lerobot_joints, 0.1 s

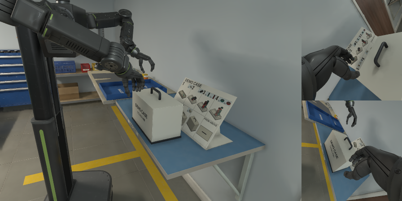R joints 28 100 -55 118 -40 32 104, 381 -332 1121, 11 17 -98, 53 83 20, 33, tips 13 17 105, 18 62 106, 3 62 105, -11 62 102, -23 63 92. L joints 104 33 -128 128 20 -62 111, 479 52 1126, 24 -10 -97, -93 25 -26, 35, tips 13 -15 104, 18 -63 105, 3 -63 105, -10 -63 102, -23 -65 92. Torso joints 917. Base. Camera 374 -1051 1357, 11 93 -36, 99 -11 3
{"right_j1.pos": 28.0, "right_j2.pos": 100.4, "right_j3.pos": -55.0, "right_j4.pos": 118.1, "right_j5.pos": -39.5, "right_j6.pos": 31.8, "right_j7.pos": 104.4, "right_grip.pos": 41, "right_thumb_x.pos": 13.2, "right_thumb_y.pos": 16.6, "right_thumb_z.pos": 104.6, "right_index_x.pos": 17.5, "right_index_y.pos": 61.6, "right_index_z.pos": 105.5, "right_middle_x.pos": 3.3, "right_middle_y.pos": 62.2, "right_middle_z.pos": 105.1, "right_ring_x.pos": -10.7, "right_ring_y.pos": 61.7, "right_ring_z.pos": 102.2, "right_little_x.pos": -23.5, "right_little_y.pos": 63.2, "right_little_z.pos": 91.9, "left_j1.pos": 104.2, "left_j2.pos": 32.6, "left_j3.pos": -127.9, "left_j4.pos": 128.1, "left_j5.pos": 20.2, "left_j6.pos": -62.2, "left_j7.pos": 111.4, "left_grip.pos": 44, "left_thumb_x.pos": 13.0, "left_thumb_y.pos": -15.5, "left_thumb_z.pos": 104.3, "left_index_x.pos": 18.1, "left_index_y.pos": -63.5, "left_index_z.pos": 104.9, "left_middle_x.pos": 3.0, "left_middle_y.pos": -62.9, "left_middle_z.pos": 105.3, "left_ring_x.pos": -10.5, "left_ring_y.pos": -63.3, "left_ring_z.pos": 102.3, "left_little_x.pos": -22.9, "left_little_y.pos": -65.2, "left_little_z.pos": 92.2, "t1.pos": 917.3, "forward.pos": 0.0, "left.pos": 0.0, "turn_left.pos": 0.0}

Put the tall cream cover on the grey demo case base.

{"done": true}
